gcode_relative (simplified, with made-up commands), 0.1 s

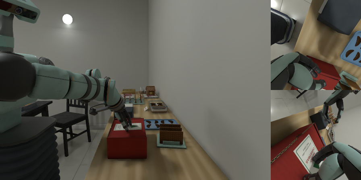R 542 -54 97, 38 -1 -92, 10 99 3, 36, tips 13 15 105, 17 62 105, 4 64 105. L 498 116 147, 90 -34 -27, 29 1 96, 16, tips 13 -25 105, 18 -54 105, 3 -54 105. Base. Camera 567 -705 347, 2 99 -15, 100 -2 -1

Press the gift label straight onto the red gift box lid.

T1 G91 G1 X0.5 Y6.5 Z4.6 A0.0 B0.0 C0.0 S35.9
T1 M100 (thumb) -0.6 -0.2 -1.1
T1 M100 (index) 1.3 1.6 -0.7
T2 G91 G1 X0.0 Y0.0 Z0.0 A0.0 B0.0 C0.0 S15.9
